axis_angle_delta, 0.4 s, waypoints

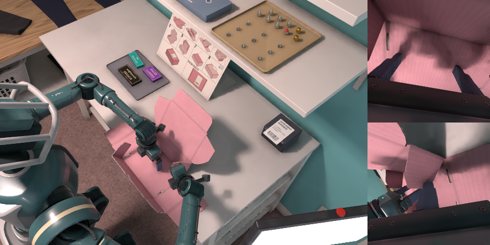R 448 -153 851, 13 71 -69, -13 -68 -72, 0. L 423 -27 815, 0 0 -100, 2 -100 0, 109. Base. Camera 138 -610 1965, 36 45 -81, 79 -62 0

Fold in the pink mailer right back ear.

right position: 2.8 3.1 -2.0; rotation: 0.59 0.80 0.12 0.1
left position: -0.1 0.1 -0.8; rotation: 0.95 0.30 -0.06 0.2; gripper: 11.0
base: 0.0 0.0 0.0
